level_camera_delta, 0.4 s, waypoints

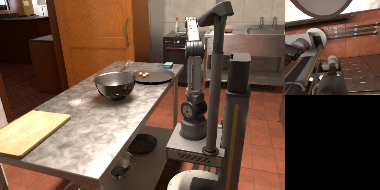R 308 379 1648, 0 100 0, 24 0 97, 40. Base. Camera 580, -2 38 92, 100 5 0

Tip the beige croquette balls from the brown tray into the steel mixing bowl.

R368538544501450501500 B500500500
